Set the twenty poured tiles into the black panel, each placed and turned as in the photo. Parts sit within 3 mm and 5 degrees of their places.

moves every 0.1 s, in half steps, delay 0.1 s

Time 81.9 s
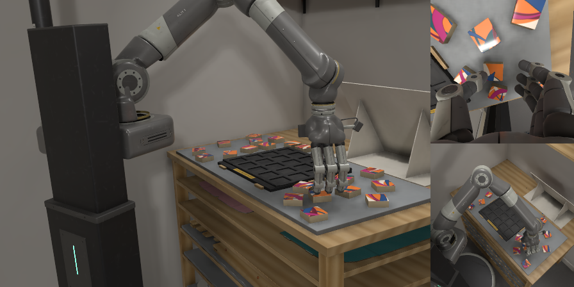C513 R565599546500600497505497400061t500457676i530541678m500541678r470541678e507467598

R493502506
R500504500
hold
hold
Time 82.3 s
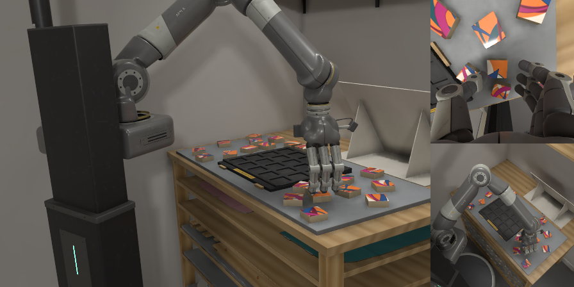C513 R564599546500600497505497400061t500457676i530541678m500541678r470541678e506467598

hold
R490482501500504500500
R473466499500512500500
R437478496500528500500
R411500493500542500500
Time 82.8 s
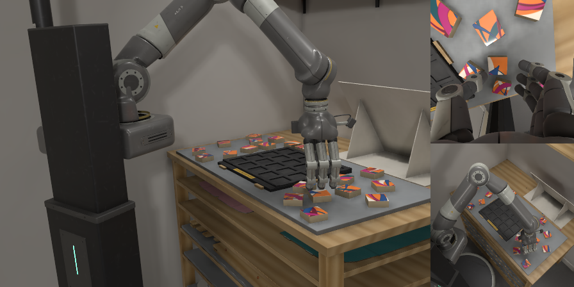C513 R559595546500600497498497400061t500457676i530541678m500541678r470541678e501462600

R428516494500534500500
R462522498500518500500
R487518499
R498512499
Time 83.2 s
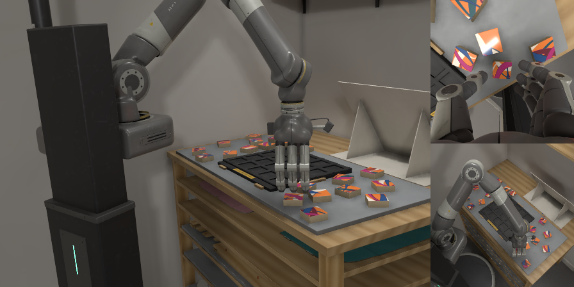C513 R546598545500600498477498403061t500457676i530541678m500541678r470541678e499461601

hold
hold
hold
R500502500
R500506500500502500500
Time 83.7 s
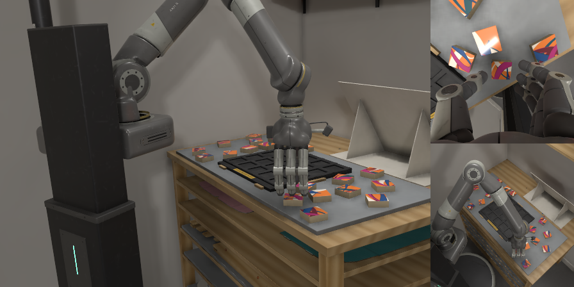C513 R546599545500600497477497403061t500457676i530541678m500541678r470541678e500461601

R501510502
R501512502
R500512500
R500510500
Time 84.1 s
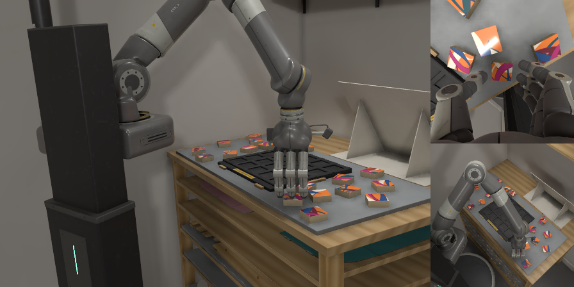C513 R546602545500600498476498403061t500457676i530541678m500541678r470541678e502463601

R500510500
R500510500
R500512500
R500512500
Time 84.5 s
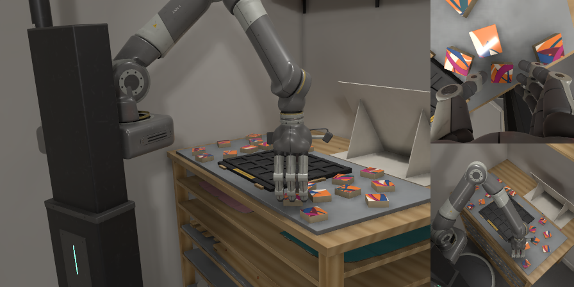C513 R546604545500600497476497403061t500457676i530541678m500541678r470541678e503464601

R500510500
R500508500
R500508500
R500506500
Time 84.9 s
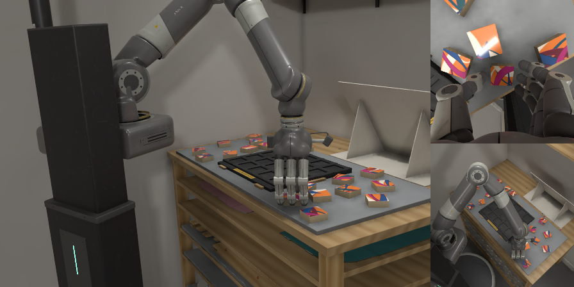C513 R546606545500600498476498403061t500457676i530541678m500541678r470541678e504465600

R500504500
R498504501
R498504501
R500504500
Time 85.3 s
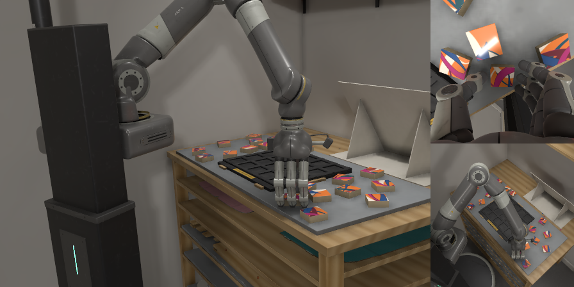C513 R546607545500600497476497403061t500457676i530541678m500541678r470541678e505466600

R500504500
R500506500
R500500500
hold
